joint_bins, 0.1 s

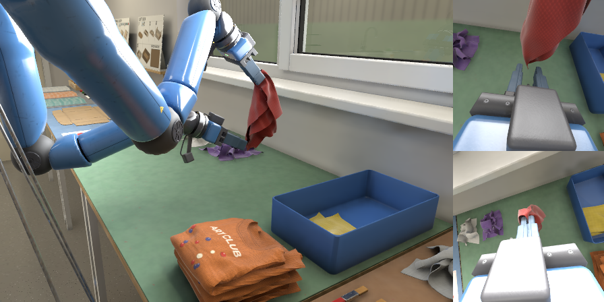R joints -37 37 103 -25 -102 31, 618 71 1093, 69 0 -72, -10 -99 -9, 3. L joints -17 -4 115 -12 -49 12, 582 102 914, 88 -10 -46, -11 -99 0, 26. Torso joints 638. Base. Camera 41 -688 1209, 51 80 -32, 84 -54 0

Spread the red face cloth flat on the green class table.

128 128 128 128 128 128 5 128 131 123 124 131 131 71 128 128 128 128
